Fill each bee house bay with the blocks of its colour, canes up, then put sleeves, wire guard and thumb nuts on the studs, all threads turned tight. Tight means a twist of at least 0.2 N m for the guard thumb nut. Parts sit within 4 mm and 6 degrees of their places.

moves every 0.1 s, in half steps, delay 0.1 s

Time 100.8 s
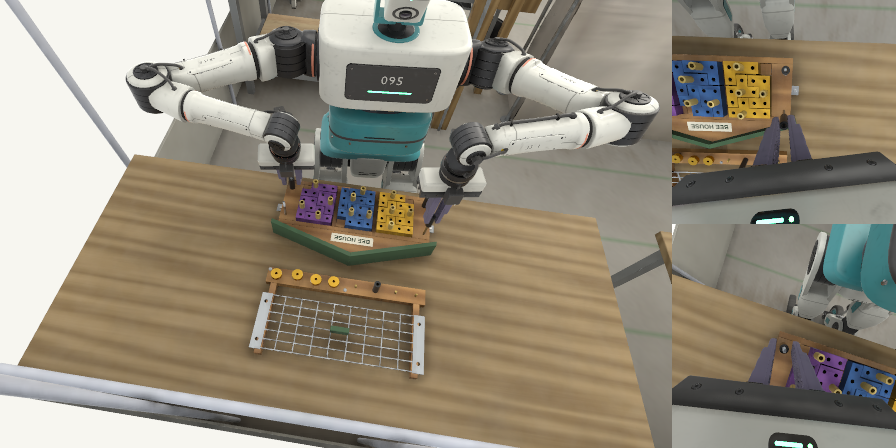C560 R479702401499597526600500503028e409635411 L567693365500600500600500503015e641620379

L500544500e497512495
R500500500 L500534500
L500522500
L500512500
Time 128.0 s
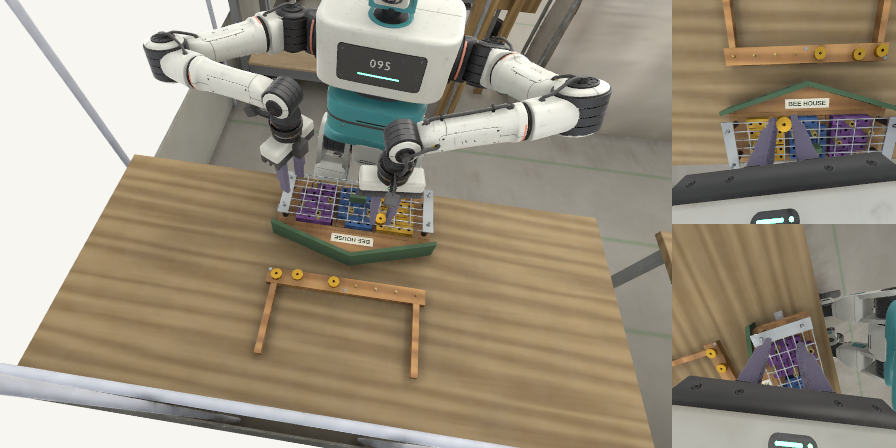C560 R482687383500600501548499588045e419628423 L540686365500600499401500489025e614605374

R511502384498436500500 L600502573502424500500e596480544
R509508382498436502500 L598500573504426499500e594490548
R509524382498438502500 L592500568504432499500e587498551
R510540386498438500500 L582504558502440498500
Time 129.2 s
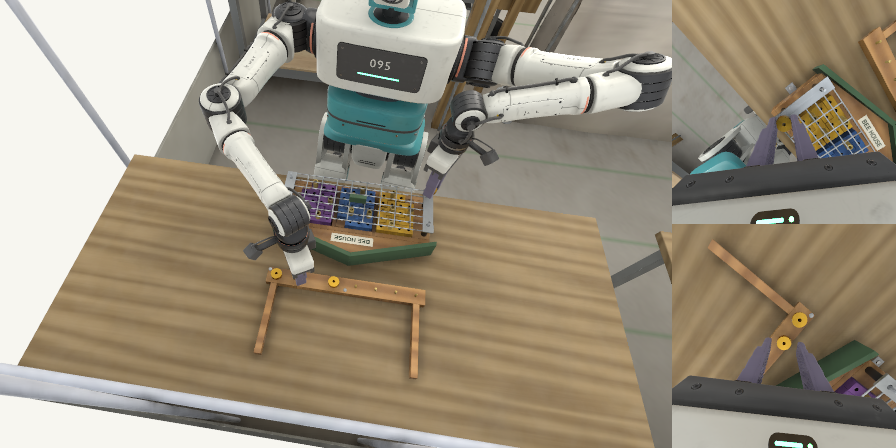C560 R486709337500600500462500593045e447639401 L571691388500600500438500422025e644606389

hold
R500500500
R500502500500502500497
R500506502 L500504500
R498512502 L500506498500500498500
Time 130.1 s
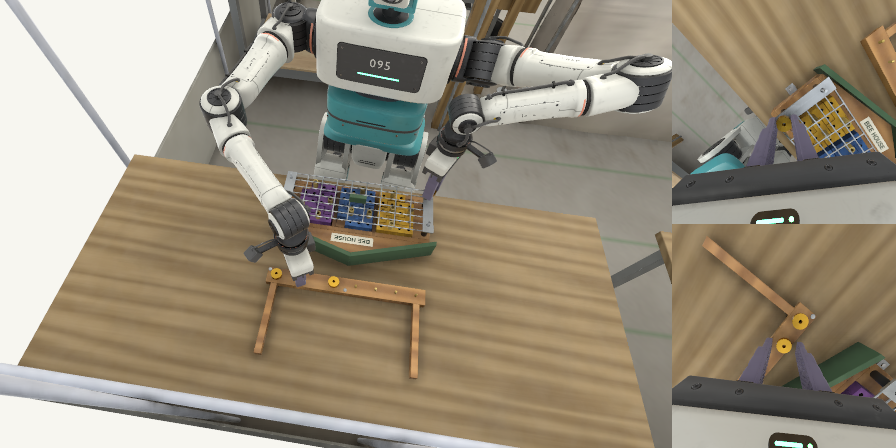C560 R485713337500600500463500593042e447641401 L571694388501600500438500422025e643606388

R500506500498500500460 L500510500
R500504500500500500474
L500502500
hold
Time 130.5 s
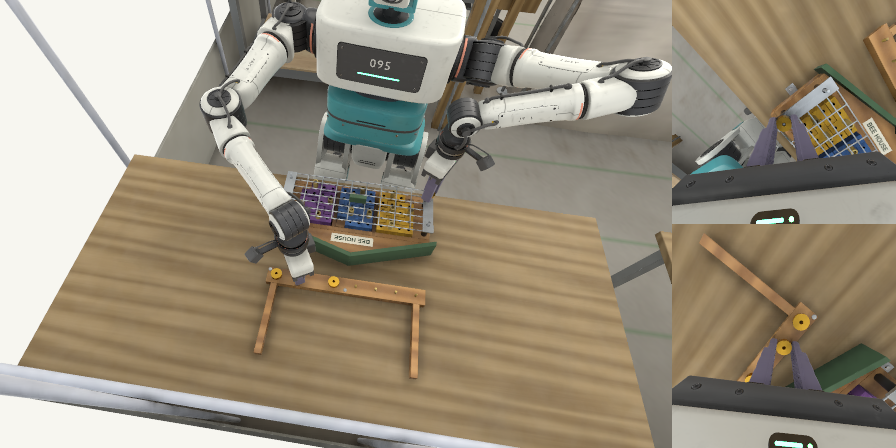C560 R485714337500600500463500593026e446642401 L571696387500600500438500422025e642607387

hold
R500494500 L500502500500546500500
R499480504500498500500 L500502500500592500500e504508499
R497456516500486500500 L500502500500610500500
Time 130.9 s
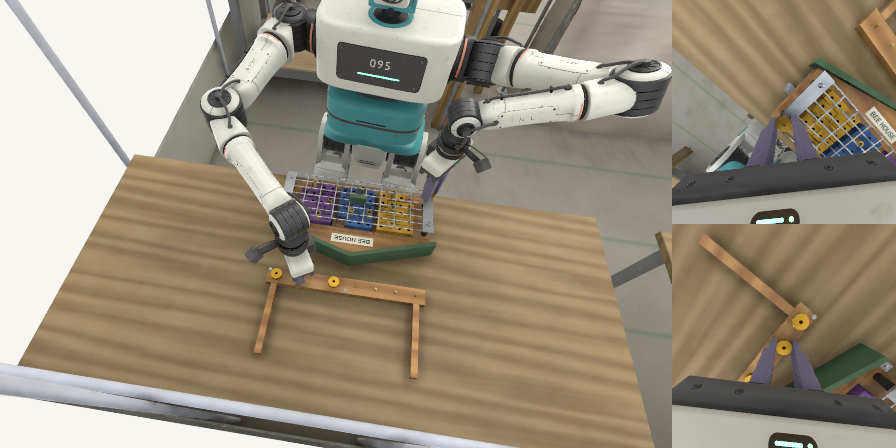C560 R485712337500600500462500593026e446641401 L571696387500600500416500446025e643608387

R497440534500474500500 L500502500500612500500
R494430560500454500500 L500502500500612500500e503510496
R493428582502436500500 L500502500500612500500
R488430597502424500500 L500502500500612500500
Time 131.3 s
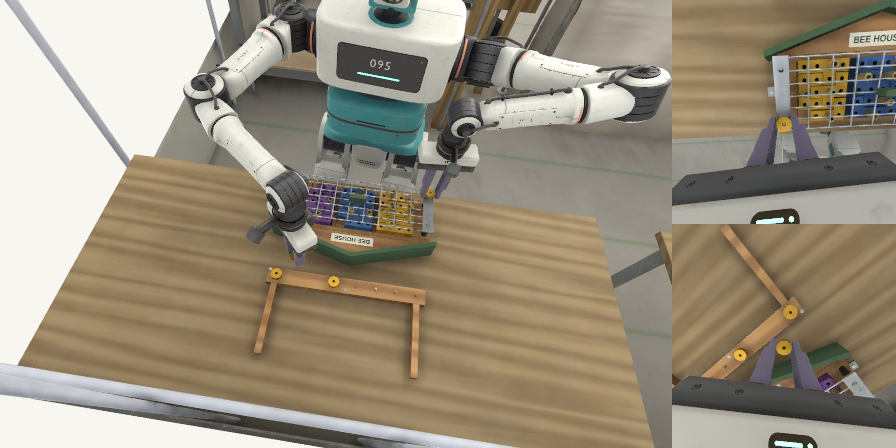C560 R484698349500600498434501575026e436634407 L571696387500600500403500526025e644610386

R489434608502418500500 L500502500500612500500e500508498
R488448612504414501500 L500502500500612500500
R488466612504412501500 L500502500500612500500
R490484610504414501500 L500502500500610500500e500508498
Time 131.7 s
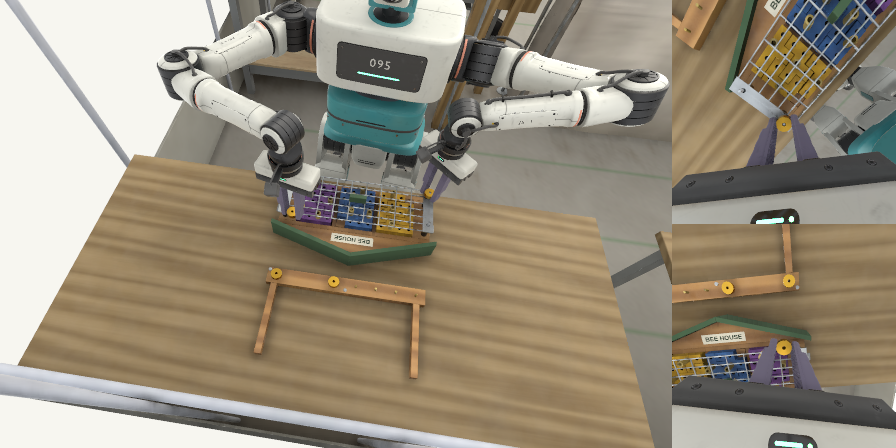C560 R482687372500600499402500522026e422630419 L571696387500600500455500589025e644613386

R490494610502414500500e457496554 L500502500500610500500
R489500604502420500500 L500502500500612500500
R491502592502428500500 L500502500500612500500e501508496
R493510568504446501500 L500502500500610500500
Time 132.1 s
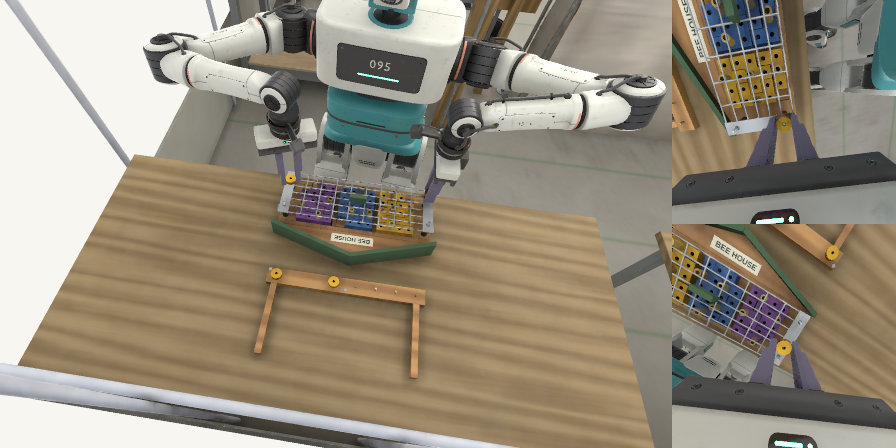C560 R480686392500600498405500469026e415630428 L571696388500600500526500597025e645614386

R497518546504464501500 L500502500500610500500
R498522522502482500500 L500502500500612500500e500508498
R499520506500494500500 L500502500500612500500
R500514502 L500502500500610500500
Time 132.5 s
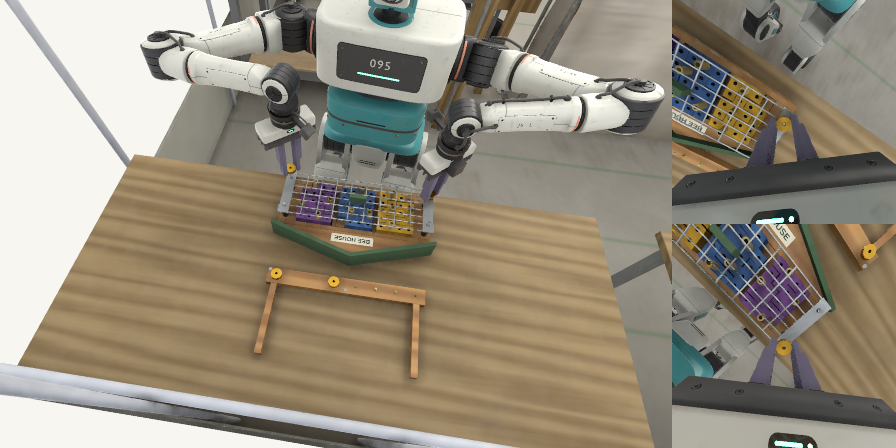C560 R479690401500600499415500448026e412632433 L571696388500600500589500546025e645616385

L500502500500610500500e502506498
L500502500500612500500
L500502500500612500500
L500502500500610500500e502506498
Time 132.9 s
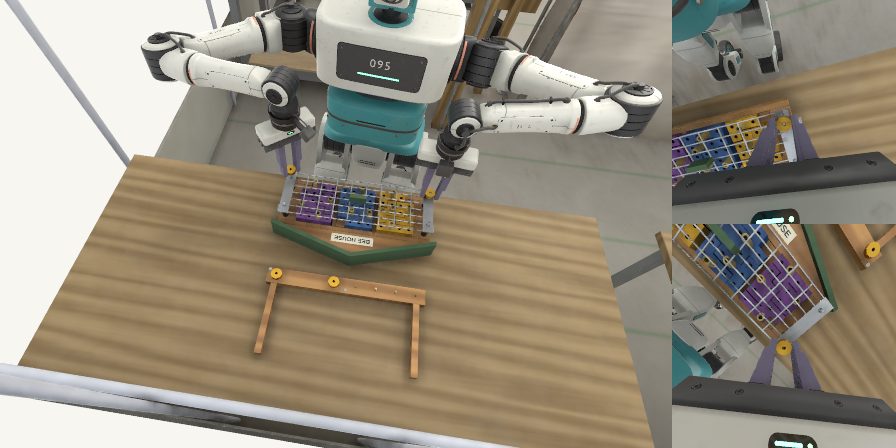C560 R479691401500600500415500448026e411633433 L571696388500600500589500455025e645618384

L502502500500610500510
L502502500500612500500
L502502500500604500500e500504500
L500502500500566500500
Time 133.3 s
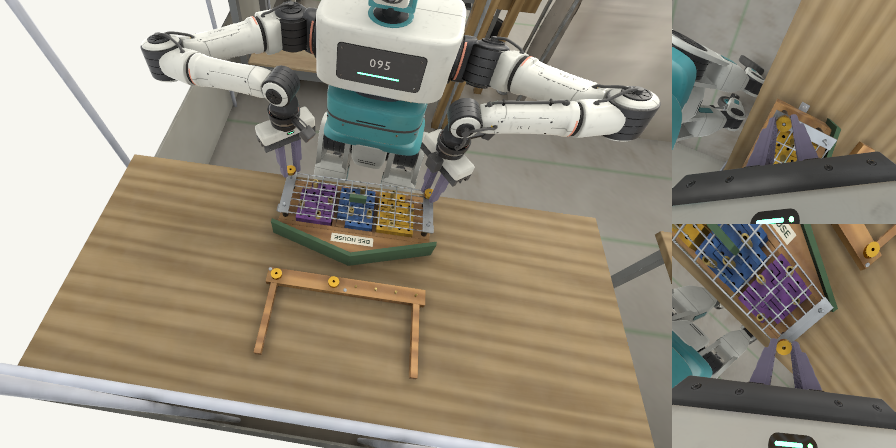C560 R479691401500600499415500448026e411633433 L571696388500600500538500407034e645620384

L498500500
hold
hold
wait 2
R500502500 L500500500500452500500
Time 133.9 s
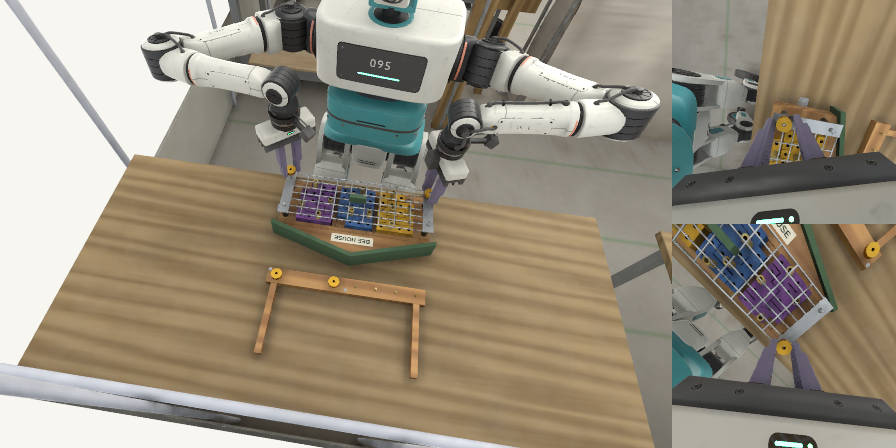C560 R479691401500600499415500448026e412633433 L571696388500600500519500402035e645619384

R500506500 L500500500500404500500
R500510500 L500500500500386500500e500490502
R500512500 L500498500500386500500
R500514500 L500498500500386500500
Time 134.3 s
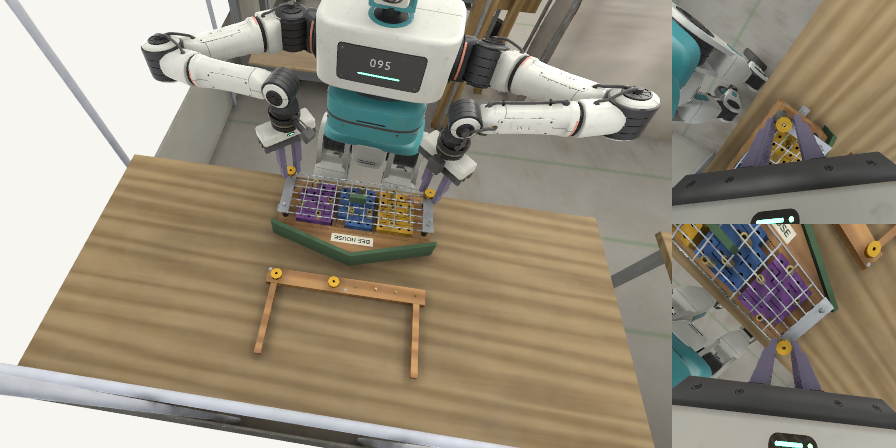C560 R479692401500600499415500448026e411634433 L571696388500600500576500435035e645618385

R500514500 L500500500500384500500e500492502
R500510500 L500500500500384500500
R500506500 L500498500500384500500e497488504
L500498500500386500500
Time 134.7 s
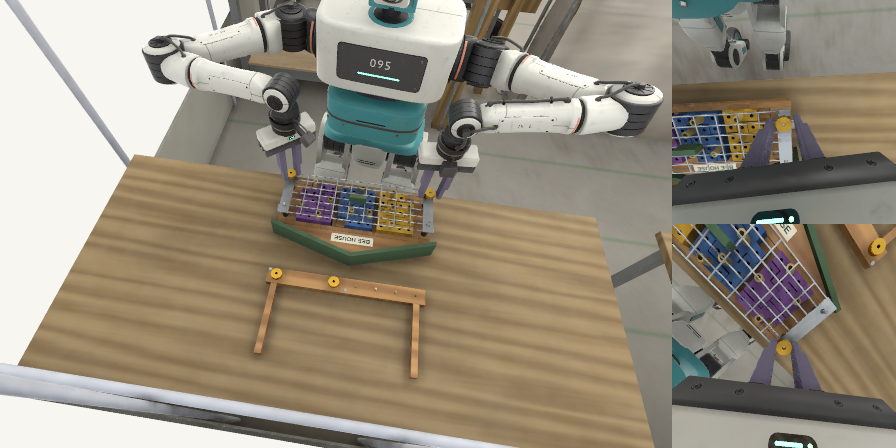C560 R479695401500600499415500448026e411635433 L571696387500600500600500505035e645617385

L500500500500386500500
L500500500500384500500e498490502
L500500500500384500500
L500500500500386500500
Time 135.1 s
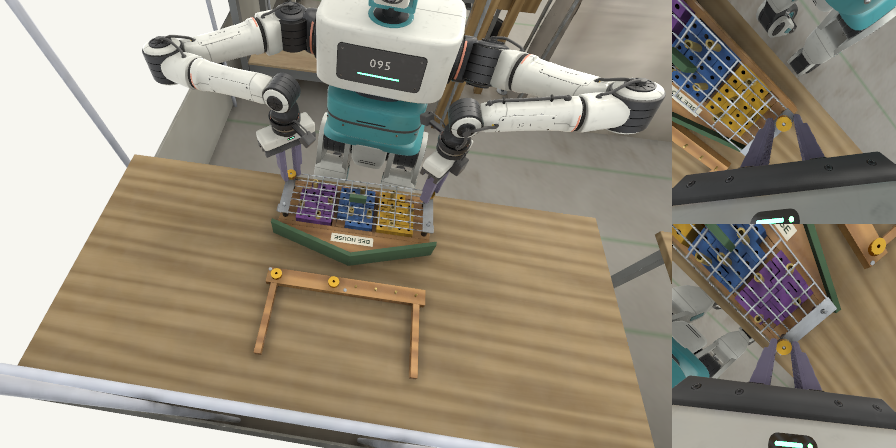C560 R479695401500600499415500448026e411635433 L571696388500600500552500586035e645615386

L500500500500386500500e496490501
L500500500500384500500
L500500500500384500500e495486503
L500500500502384500500
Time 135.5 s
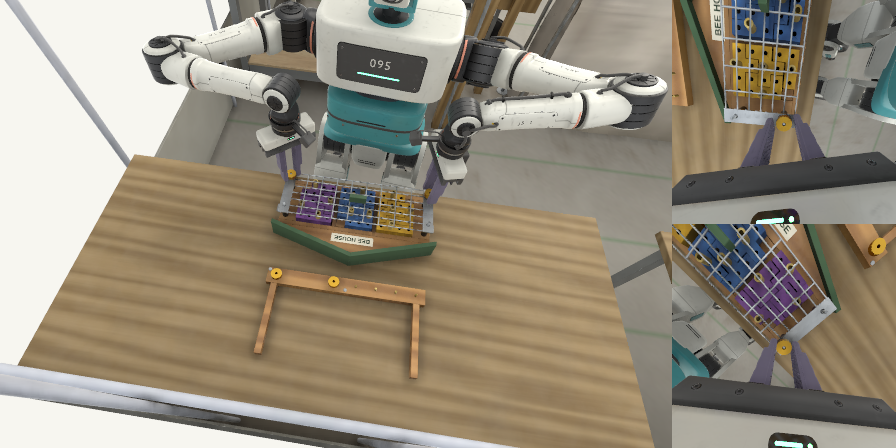C560 R479695401500600499415500448026e411635433 L571696388500600500468500595035e644612386

L500500500502386500500
L500500500500386500500e498488502
L500500500500384500500
L500500500500384500500e497486504
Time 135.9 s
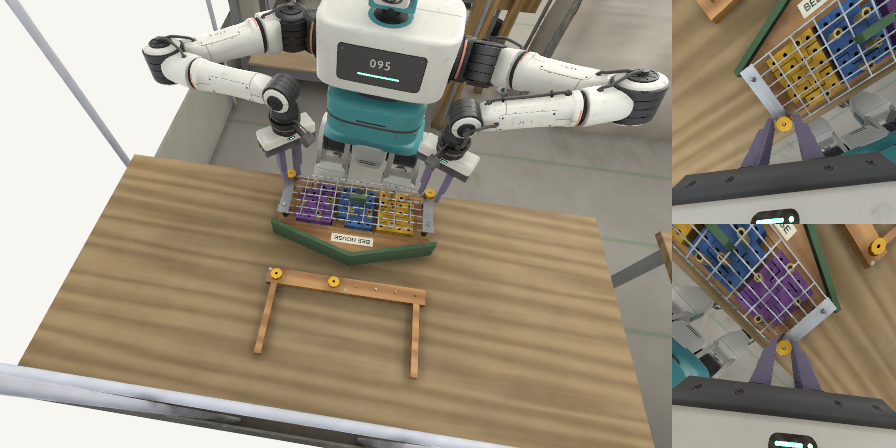C560 R479695401500600499415500448026e411635433 L571696388500600500407500538035e644610386

L500500500500384500500
L500500500500386500500
L500500500500386500465e497486504
L500500500500384500500
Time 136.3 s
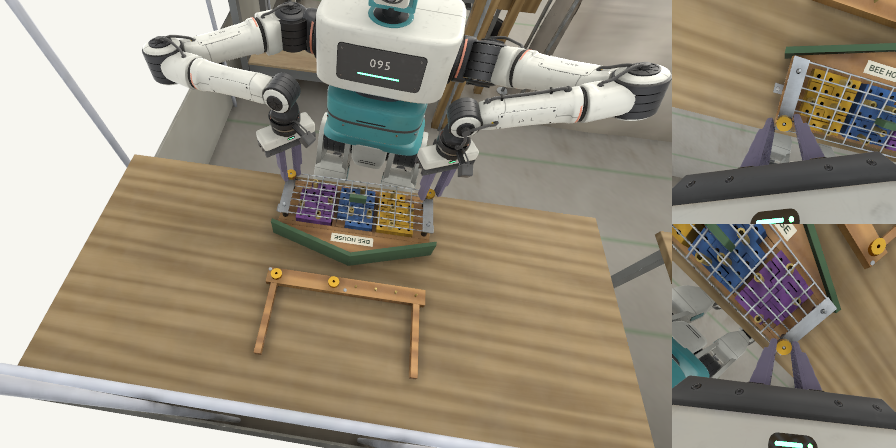C560 R479695401500600499415500448026e411635433 L571696388500600500411500454035e643608387

L500500500500392500500
L500500500500434502500e499492506
L500500500500476502500
L500500500500496500500
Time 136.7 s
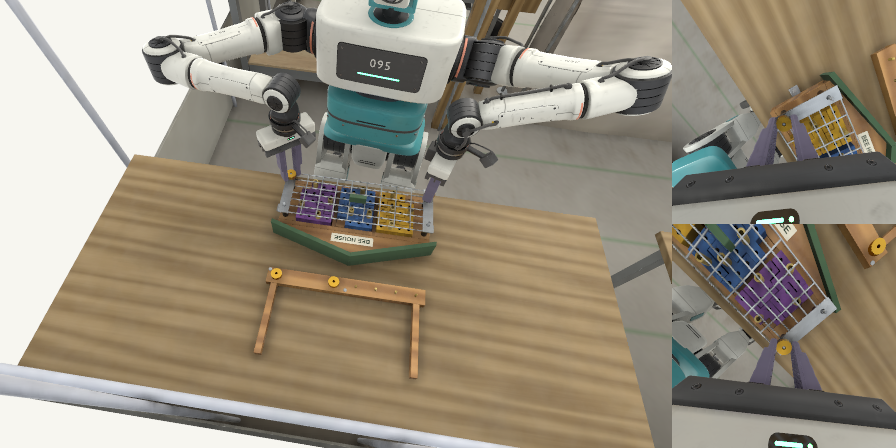C560 R479695401500600499415500448026e411635433 L571696387500600500454500411025e642606388

hold
hold
hold
R500502500502546500500 L500500500500548500500
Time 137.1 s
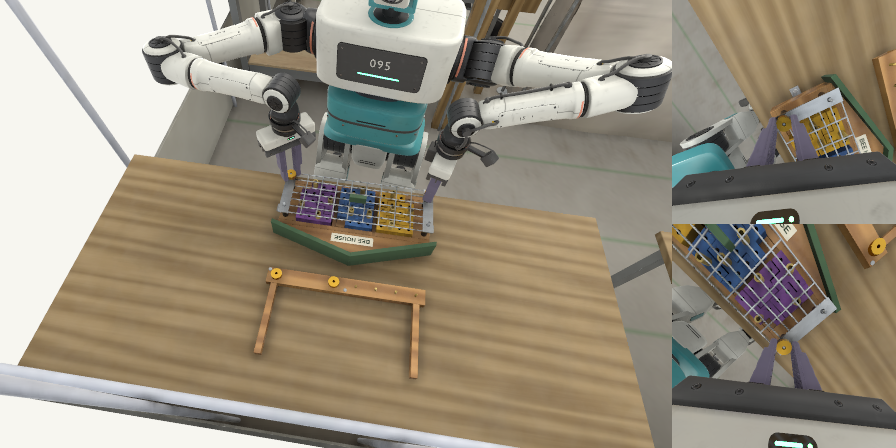C560 R479695401500600499415500448026e411635433 L571696388500600500456500410025e642606388

R500502500500592500500 L500500500500596500500
R500502500500610500500 L500500500500614500500e505512497
R500502500500610498500 L500500502500616500500
R500502500500610500500e500490502 L500500502500616500500
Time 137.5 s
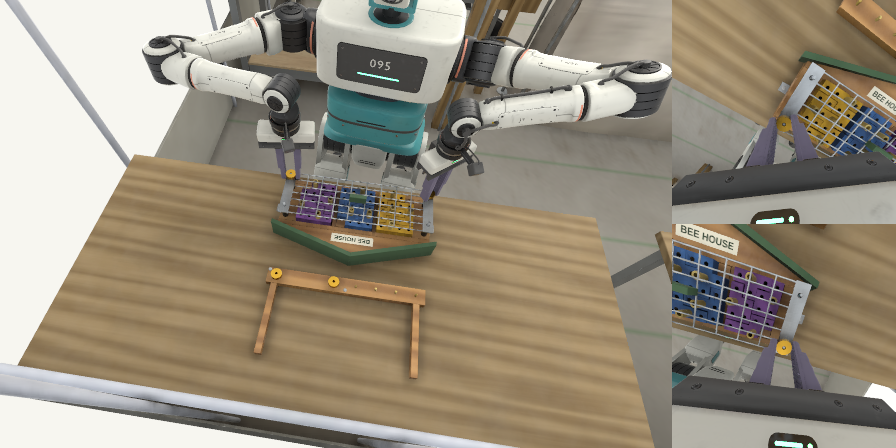C560 R479695401500600500402500519026e411635433 L571696387500600500405500468025e643609387

R500502500500612500500 L500500502500616500500e502508498
R500502500500612500500 L500500502500614500500
R500502500500612500500 L500500502500614500500
R500502500500610500500 L502500500500616500500e502510498
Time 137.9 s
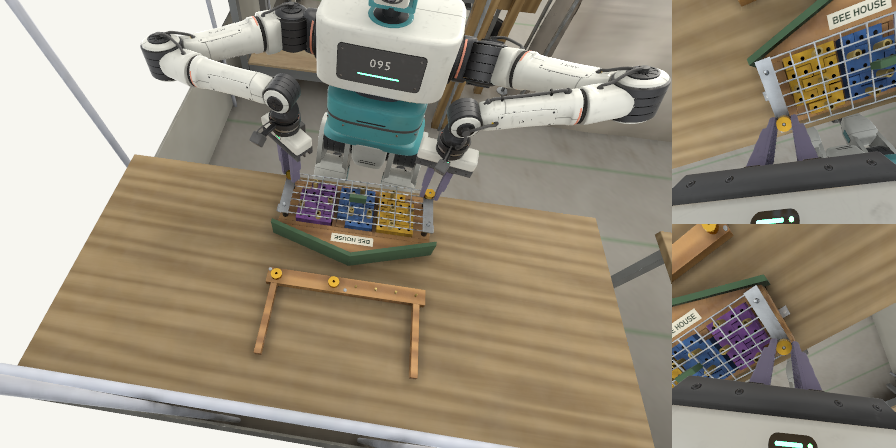C560 R479695401500600500448500586026e411632433 L571696387500600500414500551025e644611386

R500502500500610500500 L502500502500616500500
R500502502500610500500 L502500500500616500500
R500502502500610500500 L502500500500616500500e500508500
R500502502500610500500 L502500500500614500500
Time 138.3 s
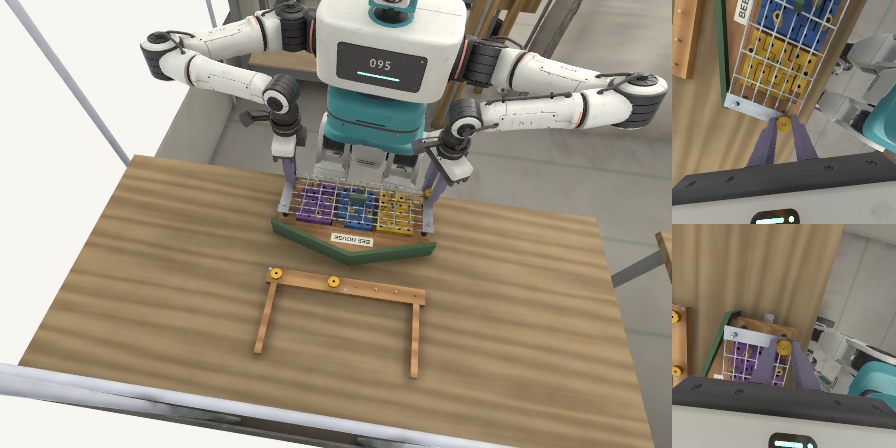C560 R479695401500600500518500598026e411632433 L571696388500600500473500596025e644613386

R500502502500610500500 L502500500500614500500
R500502502500610500500 L502500500500616500500e498510498
R500502502500610500500 L502500500500616500500
R500502502500612500500e500492502 L502500500498616500500e500504500
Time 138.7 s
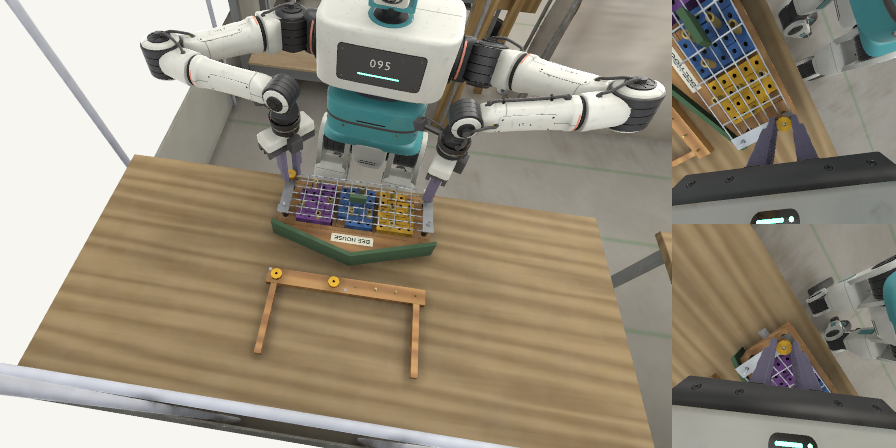C560 R479695400500600500584500554026e411632434 L571696388500600500556500583025e645615385

R500502502500612500500 L502500500498616500500
R500502502500610500500 L502500500500614500500
R500502502500610500500 L500500500500614500500e500508498
R500502502500610500500 L500500500500616500500
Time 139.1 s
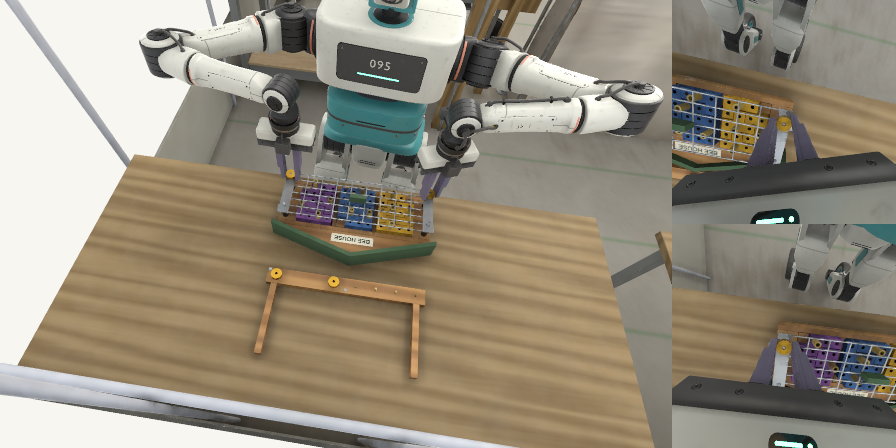C560 R479695400500600499593500464026e411631434 L571696388500600500600500501025e645617385

R500502502502610500500e500492500 L500500500500616500500
R502502502502610500500 L500500500500616500500
R502502502500610500510 L500500500500616500510e500504498
R502502502500610500509 L500500500500614500500
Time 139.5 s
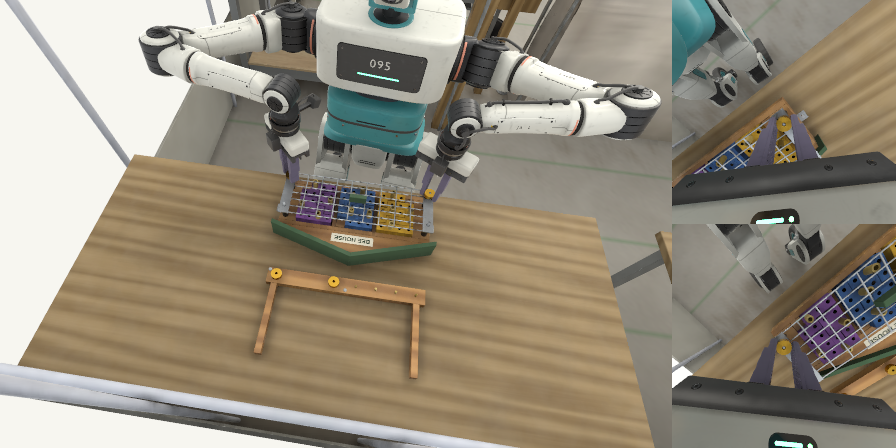C560 R479695401500600499536500407026e411629434 L571696388500600500565500424025e645619384

R502502502500602498500 L500500500500606500500
R500502500500564500500 L500500500500568500500
R498500498500524500500
L500502500500504500500
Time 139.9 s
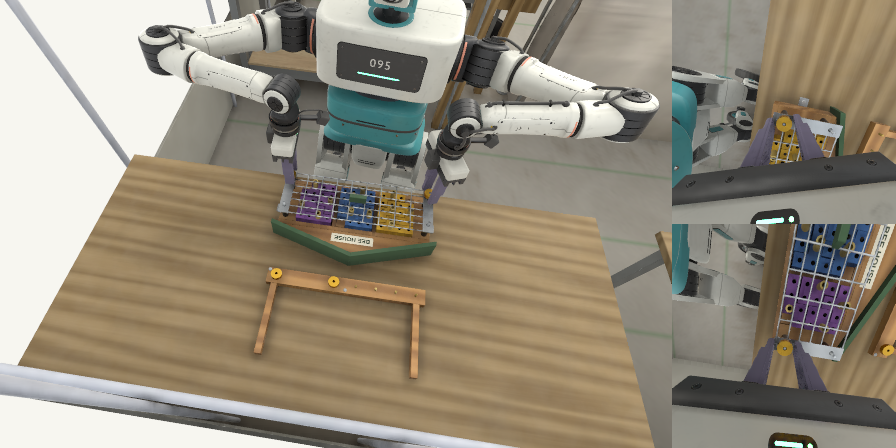C560 R479696401500600500488500401035e411629434 L571696388500600500519500402035e645620384

hold
L500500500
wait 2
R500500500500450500500 L500500500500452500500e500492502
R500500500500402500500 L500500500500404500500
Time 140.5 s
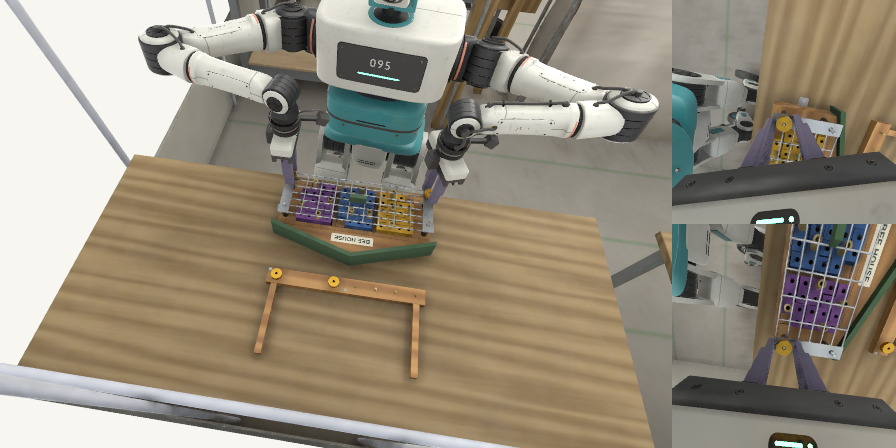C560 R479696401500600500492500400035e411629434 L571696388500600500523500403035e645620384

R500500500500386500500e500500498 L500500500500386500500e499488504
R500500500500384500500 L500500500500384500500
R500500500500384500500 L500498500500384500500
R500502502500384500500 L500500500500384500500e500492502
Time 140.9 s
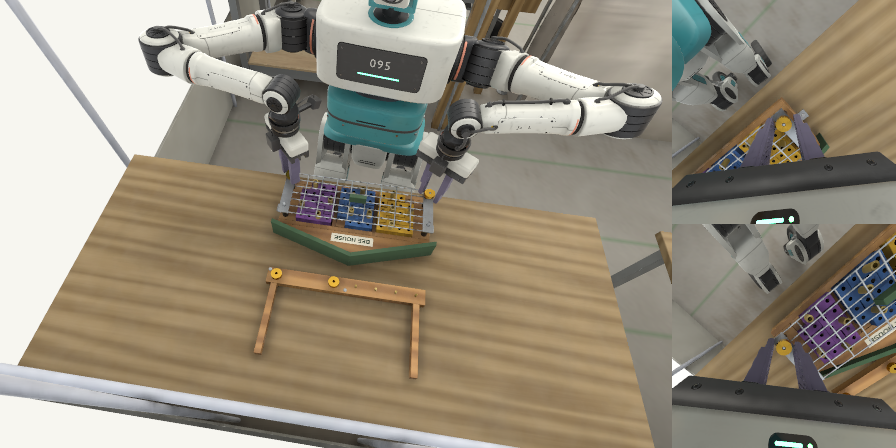C560 R479695401500600500570500429035e411630434 L571696388500600500588500453035e645618385

R500500500500384500500 L500500500500384500500
R500500500500384500500e500498500 L500500502500384500500
R500500500500384500500 L500500500500386500500e497486504
R500500500500384500500 L500500500500386500500
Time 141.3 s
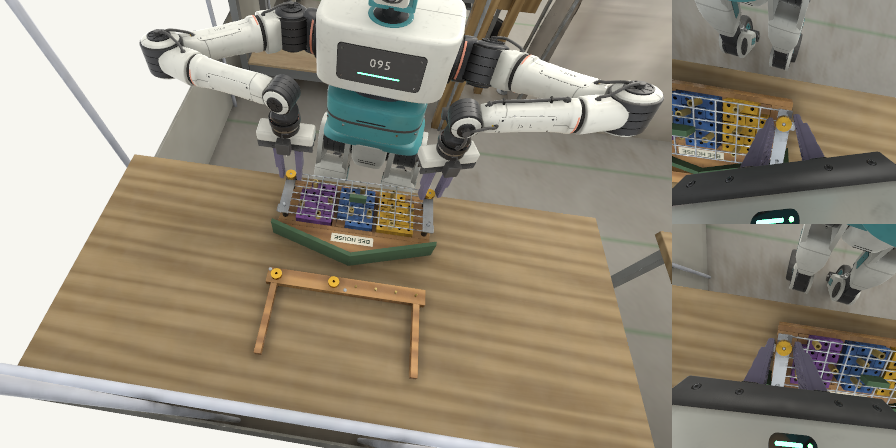C560 R479696401500600500600500497035e411631434 L571696388500600500596500527035e645617385

R500500500500384500500 L500500500500384500500
R500500500500384500500 L500500500500384500500
R500500500500384498500 L500500500500384500500e496488501
R500500500500384498500 L500500500500384500500
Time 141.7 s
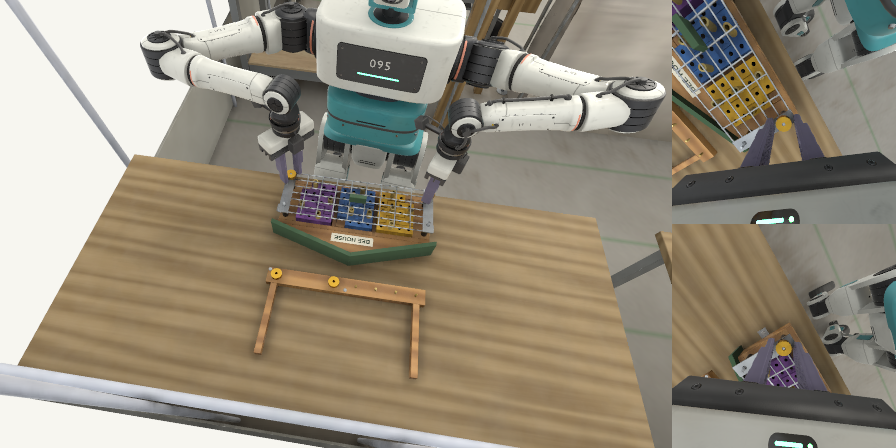C560 R479696401500600500558500581035e411632434 L571696388500600500531500595035e645614386

R500500500500384500500 L500500500500384500500
R500500500500384500500e500500498 L500500500502386500500e495486503
R500500500500384500500 L500500500502386500500
R500500500500384500500 L500500500500384500500
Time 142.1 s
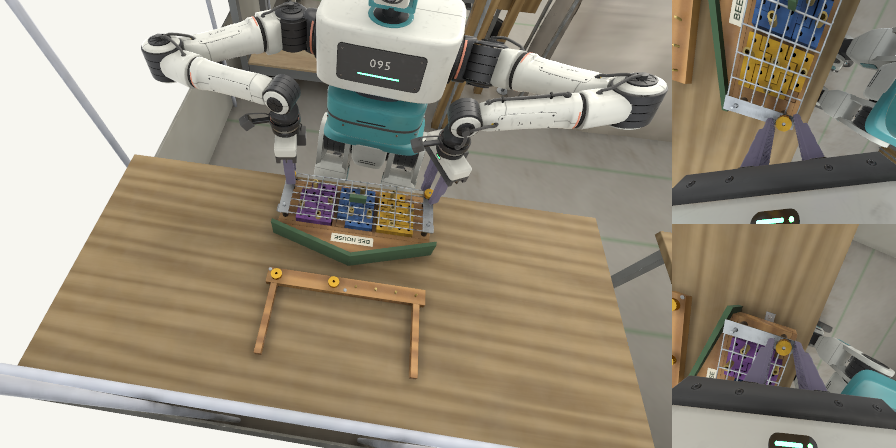C560 R479696401500600500475500597035e411633434 L571696388500600500448500586035e644612386

R500500500500384500500 L500500500500384500500
R500500500500384500500e500502500 L500500500500384500500e498490502
R500500500500384500500 L500500500500384500500
R500500500500384500500 L500500500500386500500e497484504
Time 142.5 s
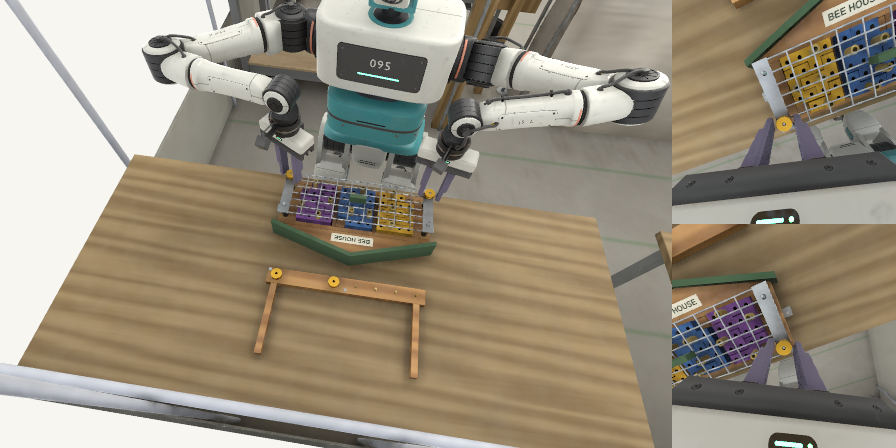C560 R479696401500600500410500543035e411634433 L571696388500600500401500515035e643610386

R500502500500384500500 L500500500500386500500
R500500500500384500465 L500500500500384500465
R500500500500384500500e500500500 L500500500500384502500e499488506
R500500500500392500500 L500500500500392502500
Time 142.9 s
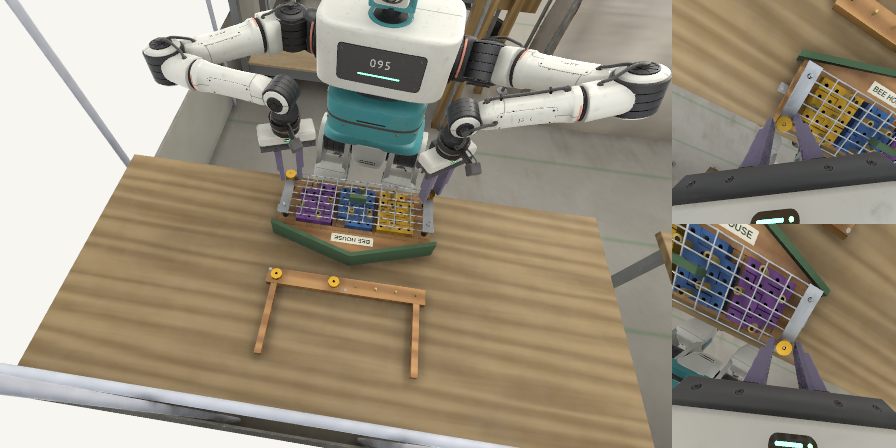C560 R479696401500600500405500469035e411636433 L571696388501600500418500443035e643608387

R500500500500432500500 L500500500500432500500
R500500500500474500500
hold
hold
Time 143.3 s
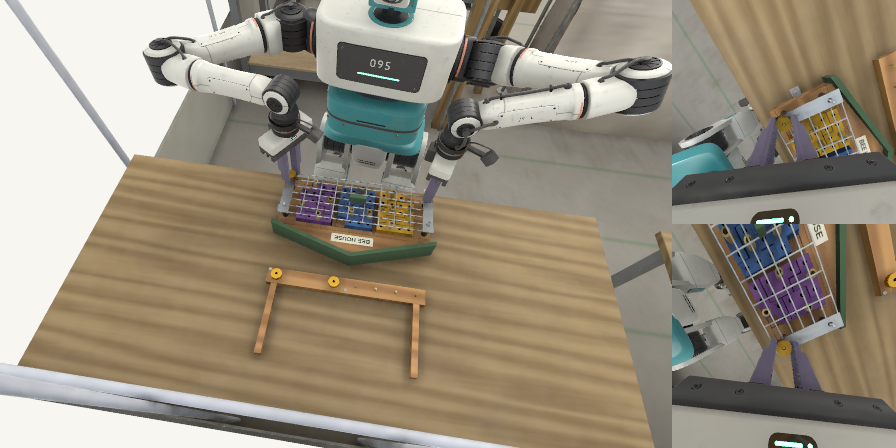C560 R479696401500600500434500425026e411636433 L571696387500600500457500410025e642606387

hold
hold
R500500500500550500500 L500500502500548500500
R500500500500598500500 L500500502500596500500e504508499
R500500500500614500500 L500500502500614500500
